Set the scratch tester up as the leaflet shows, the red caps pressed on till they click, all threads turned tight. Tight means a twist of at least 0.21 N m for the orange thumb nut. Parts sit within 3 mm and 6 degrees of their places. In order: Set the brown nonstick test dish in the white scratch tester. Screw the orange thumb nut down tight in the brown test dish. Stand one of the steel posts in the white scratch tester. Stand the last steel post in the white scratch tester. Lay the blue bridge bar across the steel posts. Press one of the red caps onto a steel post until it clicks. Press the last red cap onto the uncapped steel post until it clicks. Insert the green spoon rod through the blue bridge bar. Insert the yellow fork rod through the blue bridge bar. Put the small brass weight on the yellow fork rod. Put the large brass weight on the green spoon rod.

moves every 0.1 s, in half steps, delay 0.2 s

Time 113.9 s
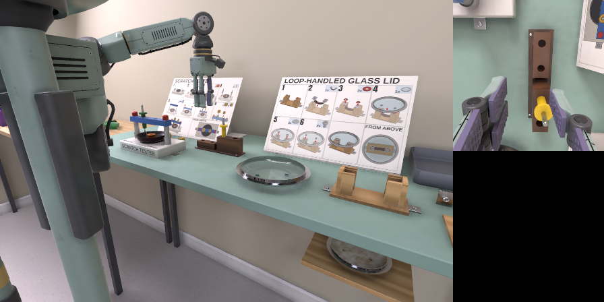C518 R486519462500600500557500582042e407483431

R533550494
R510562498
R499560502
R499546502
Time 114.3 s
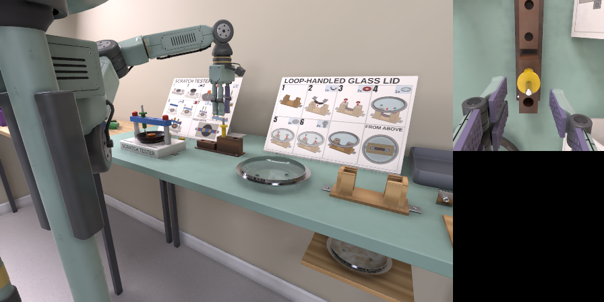C518 R497528459500600501557500582042e412487434

R500532500
R498520499500502500477
R500512500
R500506500
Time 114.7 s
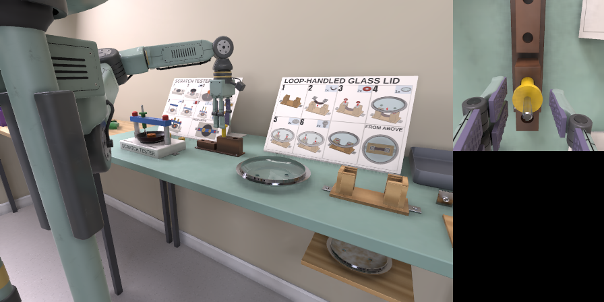C518 R497537459500600501557499582042e411490436

hold
hold
R500486500
R500468500
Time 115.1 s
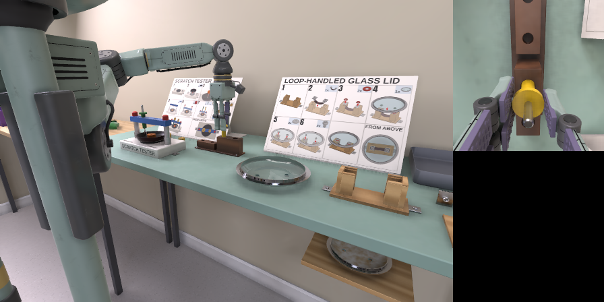C518 R497539459500600501557499582028e411490436

R500446500
R500432500
R497430500
R487434503
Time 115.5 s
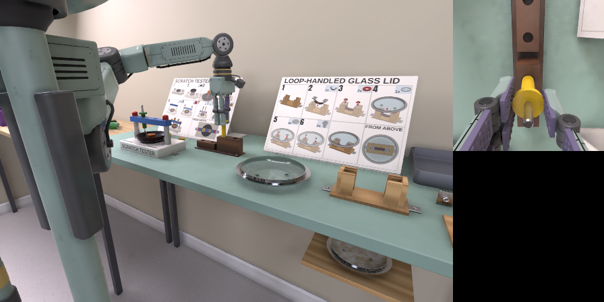C518 R497530459500600501557499582027e412486434

R460436509
R429442515
R408452518
R402464519
